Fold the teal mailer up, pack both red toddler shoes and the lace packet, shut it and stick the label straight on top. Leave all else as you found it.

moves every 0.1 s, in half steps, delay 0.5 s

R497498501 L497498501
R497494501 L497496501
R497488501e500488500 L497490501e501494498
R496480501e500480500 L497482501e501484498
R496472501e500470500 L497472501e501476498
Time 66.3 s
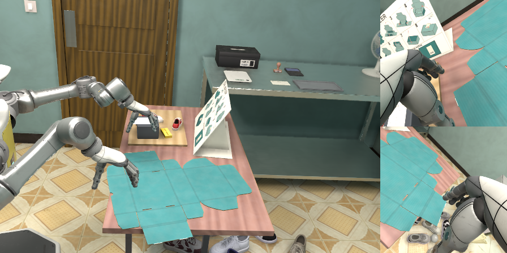C527 R456673487500600500595500531104t509490633i525612635m507613635r489613631e376662422 L463694619500600500405500469104t509510633i525388635m506387635r489387631e386670679

R496466501e500464500 L496466501e501470498
R497458501e499454502 L497458501e501462498
R497452501e499448502 L497452501e501456496
R497444501e499444504 L497444501e503452497
R497448501e499448502 L498448499e503456497
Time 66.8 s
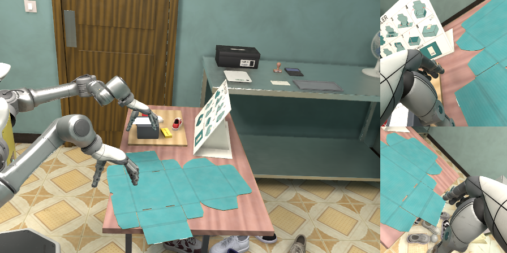C527 R456670487500600500595500531104t509490633i525612635m507613635r489613631e376659422 L463691619500600500405500469104t509510633i525388635m506387635r489387631e386667679

R496452501e499450502 L497452501e503458497
R496456501e500452500 L497456501e501458498
R497452503e499450502 L497452501e501456498
R497458503e501456503 L497458501e501462498
R497464501e500460500 L497464501e501468498
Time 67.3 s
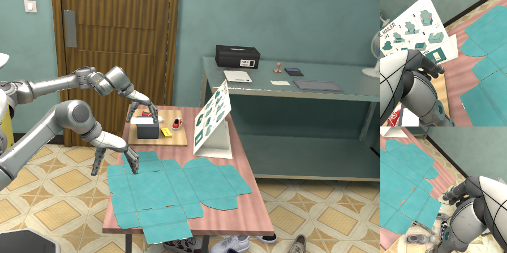C527 R456658487500600500595500531104t509490633i525612635m507613635r489613631e376647422 L463679619500600500405500469104t509510633i525388635m506387635r489387631e386656679

R496460501e500458500 L497462501e503464499
R496454501e500452500 L496454501e501458498
R496450501e499448502 L496450501e501454498
R497456501e499452502 L497456501e501460498
R497460501e499456502 L497460501e503464499
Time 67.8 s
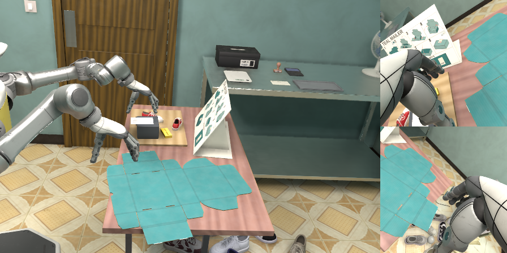C527 R456646487500600500595500531104t509490633i525612635m507613635r489613631e376636422 L463667619500600500405500469104t509510633i525388635m506387635r489387631e386645679

R497460501e500456500 L497462501e503464499
R496454501e500452500 L497454501e501458498
R496454501e500452500 L497454501e501456498
R496452501e499450502 L496454501e501456498
R497458503e499454502 L497460501e501462498
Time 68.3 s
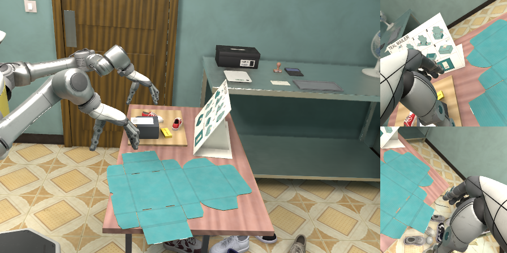C527 R456635487500600500595500531104t509490633i525612635m507613635r489613631e376625422 L463656619500600500405500469104t509510633i525388635m506387635r489387631e386634679

R497460503e499456502 L497460501e503466499
R497462501e500458500 L497460503e503464499
R496456501e500454500 L497456501e501460498
R496454501e499452502 L496456501e501458498
R496460501e499456502 L496462501e503464499
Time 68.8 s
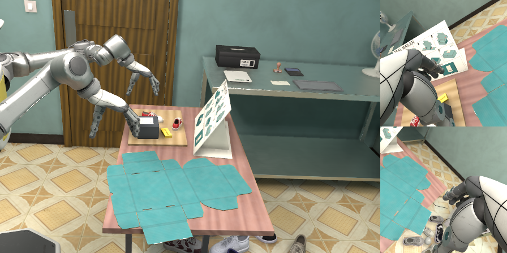C527 R456625487500600500595500531104t509490633i525612635m507613635r489613631e376614422 L463646619500600500405500469104t509510633i525388635m506387635r489387631e386623679

R496458501e499454502 L497458503e503464499
R495458503e500454500 L497458501e503462497
R497454503e499450502 L497454501e503456497
R497458501e499452502 L496458501e501460498
R496460501e499456502 L497460503e501462498
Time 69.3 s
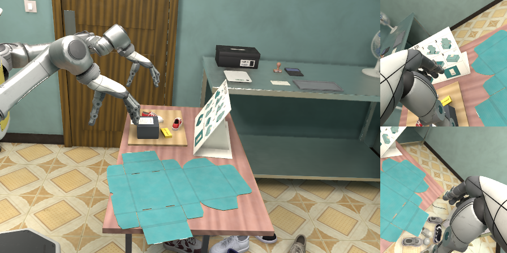C527 R456615487500600500595500531104t509490633i525612635m507613635r489613631e376604422 L463636619500600500405500469104t509510633i525388635m506387635r489387631e386613679

R496460501e500458500 L497462501e503466499
R496458501e500454500 L497458501e503462497
R496460501e500454500 L496460501e503460499
R495468503e500462500 L496468501e500466500
R497476503e500470500 L497478501e501476498
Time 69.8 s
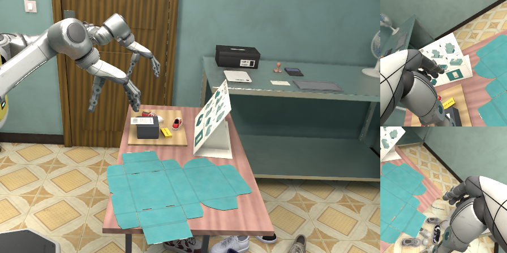C527 R456604487500600500595500531104t509490633i525612635m507613635r489613631e376594422 L463625619500600500405500469104t509510633i525388635m506387635r489387631e386603679

R497484501e501478503 L497486503
hold
hold
hold
hold
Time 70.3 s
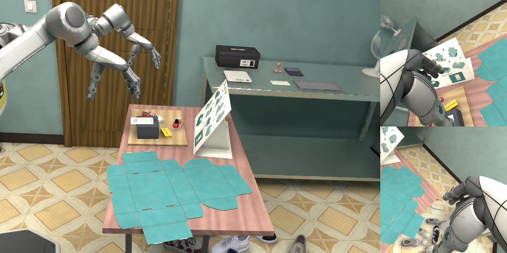C527 R456596487500600500595500531104t509490633i525612635m507613635r489613631e376585422 L463617619500600500405500469104t509510633i525388635m506387635r489387631e386594679

B501499498
B504495487
B509489469
B514482451
B517478440
B518477438
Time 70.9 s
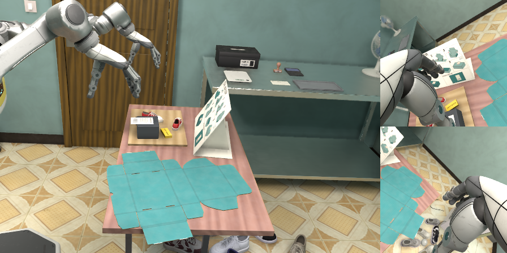C527 R456595486500600500595500530104t509490633i525612635m507613635r489613631e376584422 L463617619500600500405500469104t509510633i525388635m506387635r489387631e386593679

B516479443
B512483455
L490494511 B507490473
hold
hold
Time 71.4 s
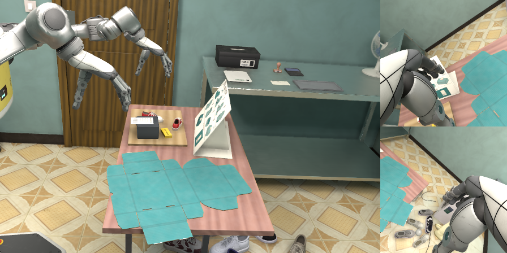C527 R452596455499600500599501514104t509490633i525612635m507613635r489613631e361584406 L480617585500600500401500485104t509510633i525388635m506387635r489387631e414593658

hold
hold
hold
hold
hold
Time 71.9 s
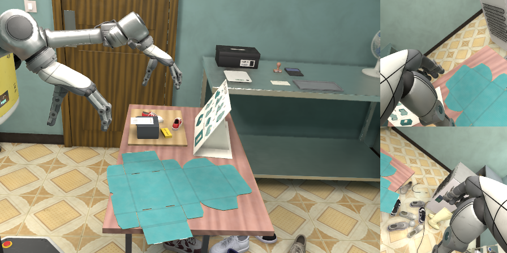C527 R445595440500600500600500506104t509490633i525612635m507613635r489613631e352584398 L486617567500600501400500494104t509510633i525388635m506387635r489387631e426593645

hold
hold
hold
hold
R501502496
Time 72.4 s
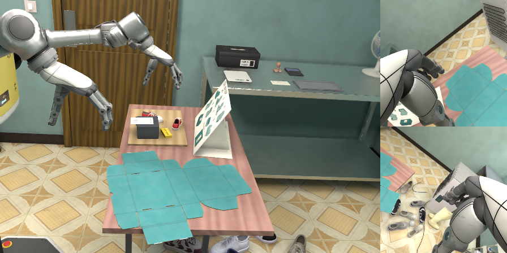C527 R446596440500600500600500506104t509490633i525612635m507613635r489613631e352584398 L486617566500600501400500494104t509510633i525388635m506387635r489387631e427593644

R507508492504502499500
R516520484509504499500e507518498
R529534476513506500500e515538494
R542550469515508499500e521550494
R554568465519508500500e527560496
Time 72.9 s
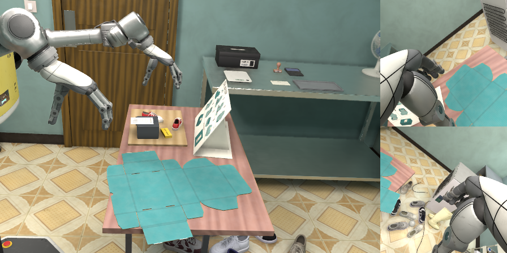C527 R446596440500600500600500506104t509490633i525612635m507613635r489613631e352584398 L486617567500600500400500494104t509510633i525388635m506387635r489387631e427593644

R563588468521510501500e530566499
R573606476521508501500e543576504
R582626489518508502500e553590511
R588644508516504503500e567594520
R591660532513502504500e579592530
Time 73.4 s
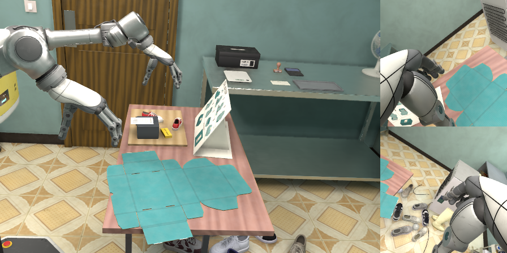C527 R457609432500599515600500500104t509490633i525612635m507613635r489613631e355595397 L486617567500600500400500494104t509510633i525388635m506387635r489387631e427593644

R591668557511498506500e586592541
R591668582504494506500e594586554
R583668607498488506500e599576564
R575658626492482504500e600564573
R564644637489478501500e598556581
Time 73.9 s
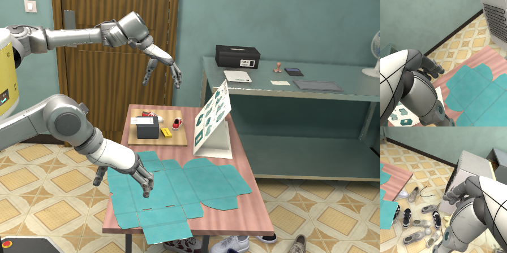C527 R477640432497596529600505496104t509490633i525612635m507613635r489613631e370616400 L486617567500600501400500494104t509510633i525388635m506387635r489387631e427593645

R555630640484476497500e594544586
R543612638480474496500e588530586
R535592631478474495500e581524588
R526574618479474493500e572516583
R521558604482474492500e560508574
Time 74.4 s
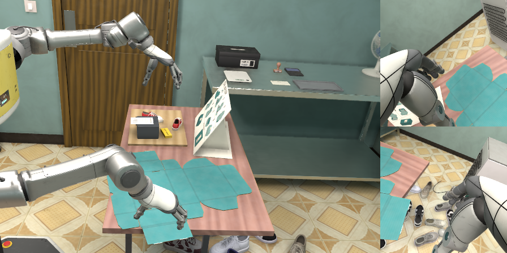C527 R498682459487595527599511508104t509490633i525612635m507613635r489613631e394633416 L486617567500600501400500494104t509510633i525388635m506387635r489387631e426593645

R516544585484478491500e548502564
R512532567486482491500e539502555
R507520549489486494500e528500543
R503510530493492496500e518502529
R500502513497496497500
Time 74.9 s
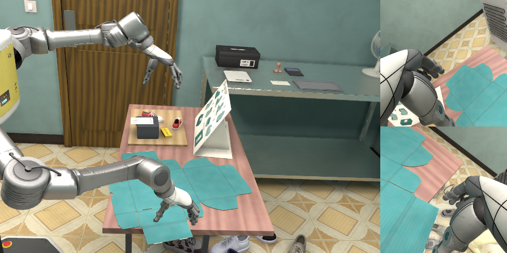C527 R508706489486599507595512529104t509490633i525612635m507613635r489613631e413638436 L486617567500600501400500494104t509510633i525388635m506387635r489387631e427593644

R497498503
hold
hold
hold
hold
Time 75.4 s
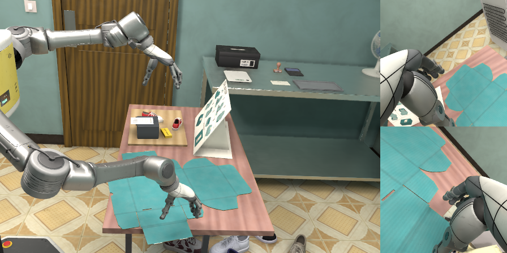C527 R510712499490599497592511538104t509490633i525612635m507613635r489613631e419638444 L486617567500600500400500494104t509510633i525388635m506387635r489387631e427593644

hold
R496494501
hold
R496496501
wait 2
L490538524499498502500
L481578544499496502500
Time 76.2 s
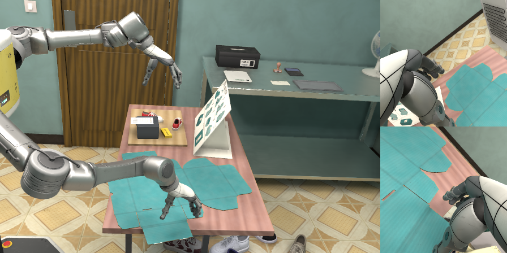C527 R510711499490599497592510538104t509490633i525612635m507613635r489613631e419638444 L486617567500600500400500494104t509510633i525388635m506387635r489387631e427593644

L477602558499494504500
L477600558499494504500
L478600554499494504500e469560551
L479600552499496504500e468554546
L478600554499496504500
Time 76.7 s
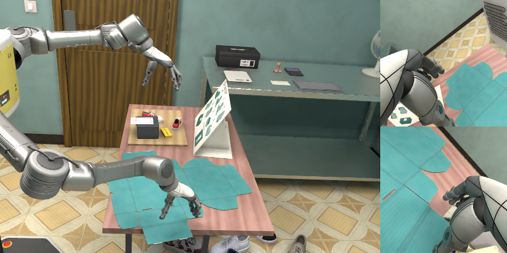C527 R510711499490599497592510538104t509490633i525612635m507613635r489613631e419638444 L484627572499600500400499492104t509510633i525388635m506387635r489387631e425598649

L478600554499494504500
L478598554499494504500
L478598554499494504500
L478598554499494504500e460546533
L479598552499494502500e461542529
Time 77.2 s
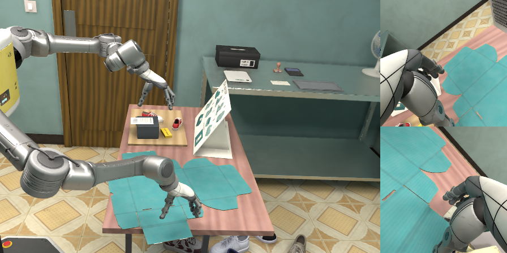C527 R510711499490599497592510538104t509490633i525612635m507613635r489613631e419638444 L479651585496600499401496488104t509510633i525388635m506387635r489387631e417613662

L479598552499494502500
L481600553499494504500
L483600551499496504500
L488600549499496502500
L505602542e477544499
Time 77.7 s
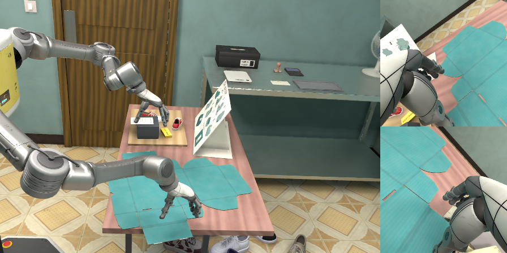C527 R510711499490599497592510538104t509490633i525612635m507613635r489613631e419638444 L474677598493600498402493483104t509510633i525388635m506387635r489387631e406626672

L520596528500498500500e495540484
L518560514
hold
L500498500
hold
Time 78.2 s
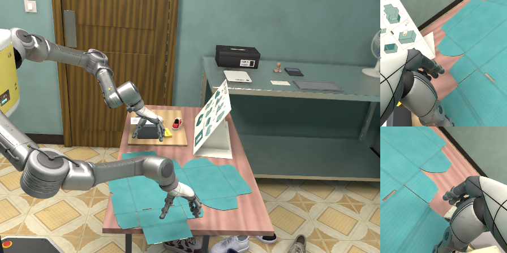C527 R510711500490599497592510538104t509490633i525612635m507613635r489613631e419638444 L472703611490599497403490479104t509510633i525388635m506387635r489387631e396638677

R497502501 L498502499
R500532506 L499530502500498500500
R501562509 L498560506
R499566508 L496566505
R497550503 L497550501
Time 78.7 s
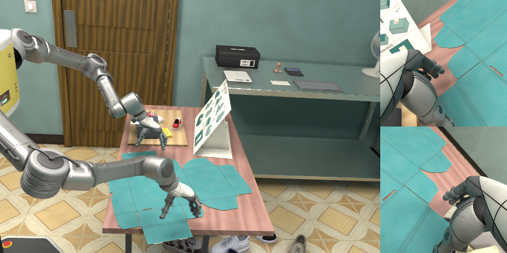C527 R510711500490599497592510538104t509490633i525612635m507613635r489613631e419638444 L474711613490599497403490479104t509510633i525388635m506387635r489387631e395641675

R484526503 L490526491
R475508505 L482508484
R465506503499502502500 L479506487499502502500
R458506499499504502500m501497501 L480506496499506502500
R438504496499508504500 L474506502499510502500m501505502e493490515
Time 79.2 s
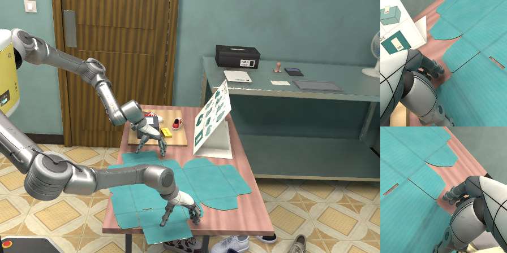C527 R510723501490599497592510538104t509490633i525612635m506612635r489613631e419644449 L475723613490599497403490478104t509510633i525388635m506388635r489387631e394648672

R416504493499512504500m501494502 L464504507499512504500m502507502e487486521
R404504492501514504500 L458504507498514506500m501509502
R401504493501514504500m500493502 L458504507499514504500m500510502
R403506493501514504500m500494501e452514459 L458504505499514504500m500510502
R403506495498516506500m500494501 L460504506499514504500
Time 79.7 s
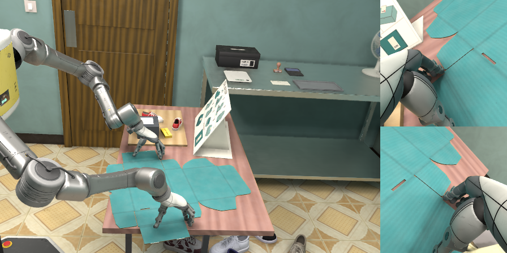C527 R502724501492600497593509535104t509490633i525613635m506617634r489613631e413648443 L471724612492600498402492482104t509510633i525387635m506381634r489387631e392649673

R403504495498516506500 L460506506498514506500m499508502
R404504496500514506500 L461506504498514506500
R419504497501510504500m500495501 L465506503499512504500
R439504499501508504500 L474506502501508504500m500508501
R466504500 L483506501500504506500
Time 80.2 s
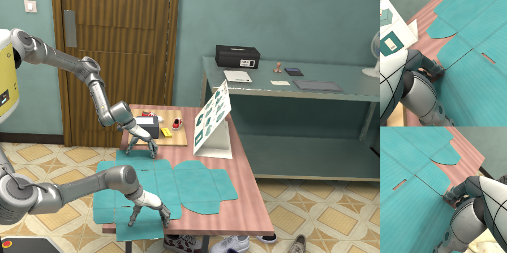C527 R478724500492600499597508523104t509490633i525613635m507614635r489613631e398652431 L461724613492600499401492494104t509510633i525387635m507387635r489387631e386647680

R485504499498502506500
hold
L496506501499500504500
Lm500505501
hold
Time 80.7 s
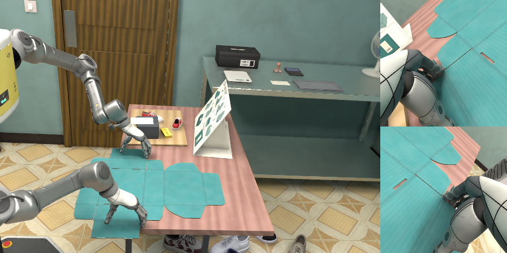C527 R462724500492600500599508514104t509490633i525613635m507612635r489613631e388656425 L455724614492600500400492503104t509510633i525387635m506388635r489387631e382645683

hold
R492506498m499496500 L492506499m500504501
R492500498501500504500 L489502501
R498474493506502506500i500499500e508476488 L494480504
R508446490515506507500m499496501e510458476 L502460501499502504500m500504502
R516448489525508508500m500501500 L496462461500510500500m500499500e525482494
R518472489532510513500i500501500m501503500 L482482414499518496500m500496499e533512471
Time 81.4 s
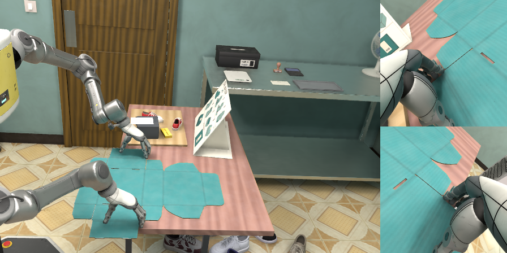C527 R461723500491600499599509514104t509490633i525613635m507613635r489613631e388656426 L455724614492600499400492503104t509510633i525388635m506389635r489387631e382645683

R518490489535510514500m501504500 L474494388500524494500m500496499
R518496491536512512500 L473496384500524494500
R515502492535512509500 L472498386498524493500
R515504492535512509500 L472498388498524493500e536536442
R515504494534510511500 L471498389498524493500e539532439
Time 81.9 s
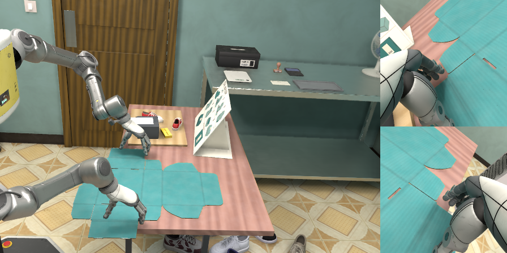C527 R463716498485598515598514511104t509490633i525612635m506610635r489613631e388649420 L453718606492600500401492510104t509510633i525387635m506390636r489387631e385643682

R515502494536510512500 L474500394498524493500e535530438
R515504494534512511500 L484516434499516496500
R513504494533512509500 L493532477
R507502498522508505500 L496540501
R502498501 L497538503499500497500
